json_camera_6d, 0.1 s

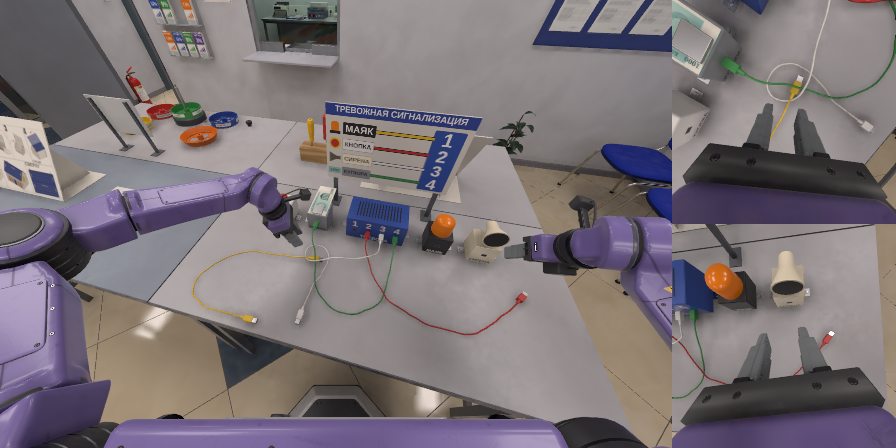R 435 70 526, 7 20 98, 99 11 -9, 40. L -118 40 672, 30 59 75, 14 75 -65, 32. Base. Head 0 49. Camera 1456, 0 -66 -75
{"right": {"position": [0.435, 0.070, 0.526], "rotation": [0.129, -0.974, 0.189, 0.989, 0.114, -0.092], "gripper": 0.040}, "left": {"position": [-0.118, 0.040, 0.672], "rotation": [0.943, -0.298, -0.145, 0.138, 0.750, -0.647], "gripper": 0.032}, "base": [0.000, 0.000, 0.000], "head": [0.000, 0.851]}

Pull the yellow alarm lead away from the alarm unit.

{"right": {"position": [0.435, 0.070, 0.526], "rotation": [0.129, -0.973, 0.189, 0.989, 0.113, -0.093], "gripper": 0.040}, "left": {"position": [-0.163, 0.056, 0.690], "rotation": [0.962, -0.136, -0.237, -0.056, 0.750, -0.659], "gripper": 0.032}, "base": [0.000, 0.000, 0.000], "head": [0.001, 0.850]}
